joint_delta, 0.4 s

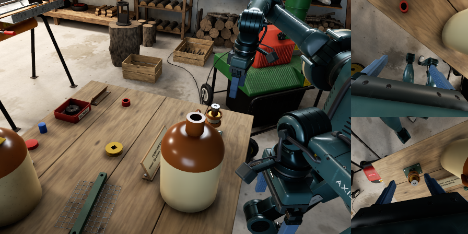R joints 123 63 -104 131 -69 93 98, 323 -230 233, 1 -1 -100, 52 85 0, 75. L joints 97 56 -83 125 100 -98 70, 358 202 200, 0 0 -100, 0 -100 0, 110. Torso joints 325. Base. Camera 589 525 665, -8 -81 -58, -100 6 4

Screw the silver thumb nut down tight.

done
